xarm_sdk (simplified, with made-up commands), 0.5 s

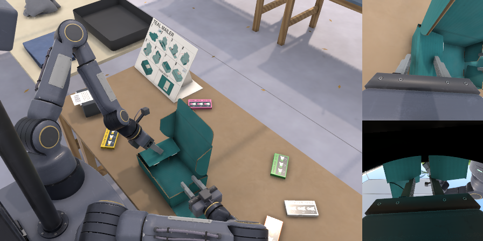R 416 -109 81, 9 99 -4, -100 9 -3, 36. L 424 100 81, 51 -26 -82, -10 -96 25, 55. Base. Camera -48 -623 1098, 45 54 -71, 77 -64 0
right.set_servo_cartesian([416.2, -108.6, 80.8, -146.1, 87.2, -61.5])
right.set_gripper_position(282)
left.set_servo_cartesian([424.1, 100.4, 81.1, 163.3, -31.2, 2.9])
left.set_gripper_position(429)
base.move(0.0, 0.0, 0.0)

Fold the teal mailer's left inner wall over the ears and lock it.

right.set_servo_cartesian([418.3, -108.7, 72.3, -127.3, 85.5, -42.6])
right.set_gripper_position(216)
left.set_servo_cartesian([424.8, 107.8, 79.8, 134.2, -20.1, 15.2])
left.set_gripper_position(430)
base.move(0.1, 0.0, 0.0)
